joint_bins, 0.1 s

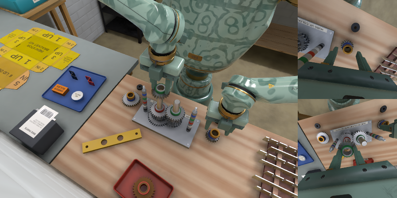R joints 108 17 -107 105 -106 88 -122, 405 -29 201, 0 1 -100, -1 100 1, 35. L joints 95 41 -119 117 97 -77 109, 377 182 64, 0 0 -100, -15 99 0, 57. Torso joints 388. Base. Camera 726 120 625, -50 -30 -81, -49 87 -2

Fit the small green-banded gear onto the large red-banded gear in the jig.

126 128 127 128 126 126 130 0 127 127 128 127 127 129 131 132 128 128 128 128
